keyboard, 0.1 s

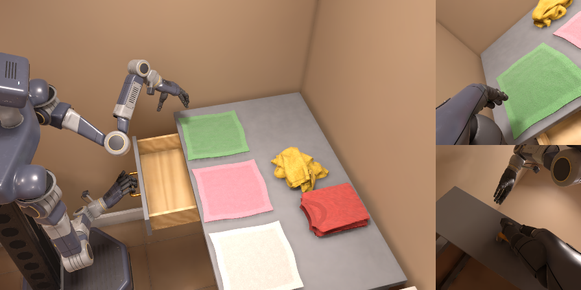R -357 1493 1152, 78 40 48, 33 -92 21, 0, tips 64 95 80, 23 81 105, 4 84 111, -13 79 106, -32 69 91. L -185 1218 1365, 0 100 0, -97 0 -23, 96, tips 15 12 123, 21 -106 124, 4 -106 125, -13 -107 122, -28 -104 102. Base. Camera 2180, 0 73 68, 100 0 0

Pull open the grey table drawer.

R> a5 s1
